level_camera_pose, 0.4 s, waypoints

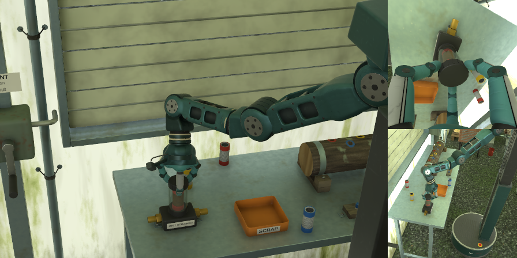R -16 1108 1471, -2 98 21, -6 -21 98, 48, tips 0 -32 151, 29 17 152, -28 16 152. Base. Camera 1254, 1 53 85, 100 -2 0
R496777618498598521494479598048t500500500i500500500m500500500 B500500500

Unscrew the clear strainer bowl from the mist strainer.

R496777618482598511417479551034t500540476i451472460m547473461
